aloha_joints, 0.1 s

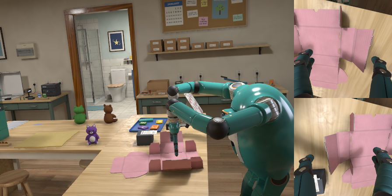R joints 85 63 -62 104 98 -88 -32, 458 -173 157, 0 14 -99, -3 99 14, 126, tips 0 -82 142, 12 81 143, -12 81 143. L joints 81 56 -54 99 91 -96 -29, 477 161 156, 0 -11 -99, -3 99 -11, 126, tips 0 81 142, 12 -81 143, -12 -80 143. Torso joints 477. Base. Camera 523 1587 732, 6 -98 -21, -100 -4 -8
[1.411, 0.981, -0.937, 1.728, 1.597, -1.672, -0.510, 1.00, 0.000, 0.081, 0.142, 0.012, -0.081, 0.143, -0.012, -0.080, 0.143, 1.484, 1.106, -1.079, 1.818, 1.703, -1.542, -0.561, 1.00, 0.000, -0.082, 0.142, 0.012, 0.081, 0.143, -0.012, 0.081, 0.143, 0.477, 0.000, 0.000, 0.000]

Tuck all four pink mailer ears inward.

[1.447, 0.925, -0.965, 1.714, 1.574, -1.701, -0.464, 1.00, 0.000, 0.073, 0.145, 0.012, -0.075, 0.145, -0.012, -0.073, 0.146, 1.497, 1.099, -1.089, 1.867, 1.688, -1.558, -0.503, 0.97, 0.000, -0.070, 0.146, 0.012, 0.068, 0.147, -0.012, 0.068, 0.147, 0.477, 0.000, 0.000, 0.000]
